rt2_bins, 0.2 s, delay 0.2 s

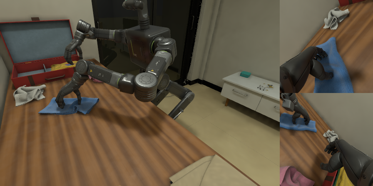R 480 -165 152, 0 0 -100, 96 29 0, 44, tips 15 17 125, 21 76 125, 4 77 125, -13 77 121, -28 79 109. L 591 97 20, 1 -1 -100, -94 34 -2, 65, tips 14 -9 125, 21 -87 126, 4 -90 125, -13 -87 122, -27 -87 109. Base. Camera 652 851 471, -47 -72 -51, -84 54 0

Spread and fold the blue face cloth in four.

0 128 128 128 128 128 128 136 128 128 128 128 128 128 128 128 128 128 128 128 128 128 128 128 127 128 128 129 148 84 128 128 128 128 128 128 128 128 128 128 128 128 128 128 128 128 128 128
